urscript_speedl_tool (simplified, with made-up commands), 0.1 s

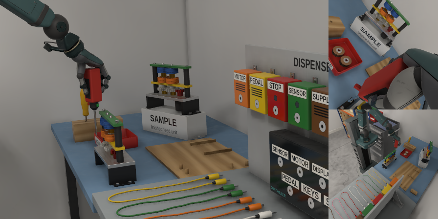R -243 258 1649, 1 100 -1, 77 0 63, 36, tips 16 22 124, 21 72 125, 5 74 125. Base. Camera 1320, -1 20 98, 100 6 0

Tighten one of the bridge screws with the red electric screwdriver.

speedl(in_tool([-0.034, 0.005, -0.223, -0.01, 0.04, 0.13]), a=5)
rq_move(198)
set_thumb([0.000, 0.000, 0.000])
set_index([0.000, 0.000, 0.000])
set_middle([0.000, 0.000, 0.000])
set_base([0.000, 0.000, 0.00])
